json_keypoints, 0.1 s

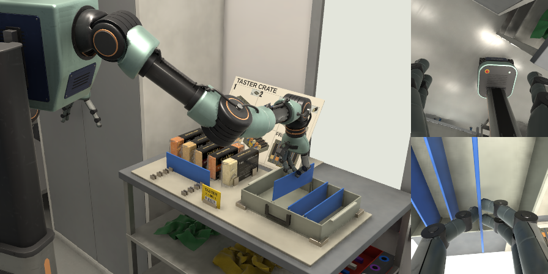R 466 -609 131, 20 -4 -98, 39 92 5, 0, tips 0 -7 145, 12 8 146, -12 8 146. L 524 214 160, -1 0 -100, 0 -100 0, 126, tips 0 75 145, 12 -74 147, -12 -74 147. Base. Camera -911 -841 843, 86 33 -40, 36 -93 1
{"right": {"points": [442.1, -604.9, 248.8, 461.8, -618.3, 130.8, 469.6, -599.9, 131.7], "thumb": [0.0, -6.9, 144.7], "index": [11.5, 7.7, 146.0], "middle": [-11.5, 8.2, 145.7]}, "left": {"points": [524.7, 213.2, 280.4, 523.8, 140.8, 160.1, 523.7, 286.9, 160.8], "thumb": [0.0, 75.1, 145.4], "index": [11.5, -74.1, 146.5], "middle": [-11.5, -74.1, 146.5]}, "base": [0.0, 0.0, 0.000]}

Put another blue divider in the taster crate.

{"right": {"points": [437.7, -602.1, 244.6, 460.2, -617.5, 127.3, 468.0, -599.1, 128.1], "thumb": [0.0, 17.1, 130.6], "index": [11.5, -11.9, 136.4], "middle": [-11.5, -10.5, 136.2]}, "left": {"points": [524.4, 213.5, 280.5, 523.7, 140.8, 160.2, 523.6, 286.9, 160.8]}, "base": [-0.1, 0.0, 0.000]}
